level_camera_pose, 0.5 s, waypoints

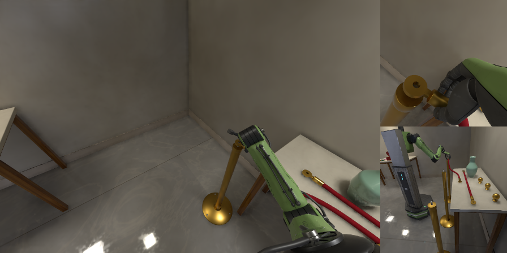R 291 560 460, 6 100 7, 71 -9 70, 22, tips 15 28 124, 24 64 125, 6 64 125, -10 43 56. Base. Camera 1478, 0 67 74, 100 0 0
R573640365506600507571491570022t500500500i500500500m500500500r500500500 B500500500

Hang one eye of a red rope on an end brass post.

R573643365505600507570491571007t502520493i499491497m500490496
